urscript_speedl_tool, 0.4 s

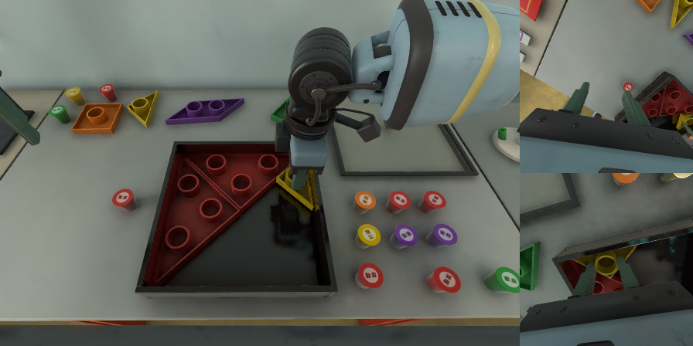R 68 375 264, -1 100 0, 0 0 -100, 39. L -341 241 219, 0 100 0, 91 0 42, 60. Base. Head 0 55. Camera 420, 0 82 58, 100 0 0

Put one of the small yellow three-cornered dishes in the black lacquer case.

speedl(in_tool([0.004, 0.000, 0.017, 0.00, 0.00, 0.00]), a=5) # right
rq_move(188) # right
speedl(in_tool([0.000, 0.000, 0.000, 0.00, 0.00, 0.00]), a=5) # left
rq_move(116) # left
set_base([0.000, 0.000, 0.000])
set_head([0.00, 0.00])
